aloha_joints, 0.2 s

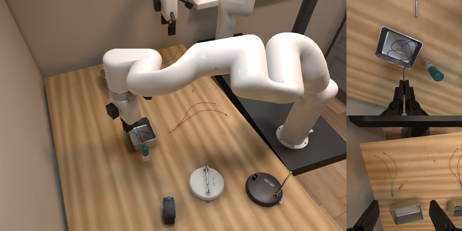R joints 57 -20 -30 124 -10 74 -149, 425 -184 248, 0 0 -100, 0 100 0, 89. L joints -17 43 44 73 -30 73 -129, 694 212 144, 3 0 -100, -42 91 -1, 2. Camera 722 800 817, -21 -64 -74, -95 31 0
[-0.305, 0.757, 0.765, 1.275, -0.524, 1.280, -2.251, 0.03, 0.994, -0.342, -0.531, 2.158, -0.177, 1.286, -2.602, 1.00]

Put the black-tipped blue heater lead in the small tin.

[-0.342, 0.695, 0.804, 1.424, -0.513, 1.238, -2.288, 0.00, 0.994, -0.340, -0.532, 2.157, -0.177, 1.286, -2.603, 1.00]
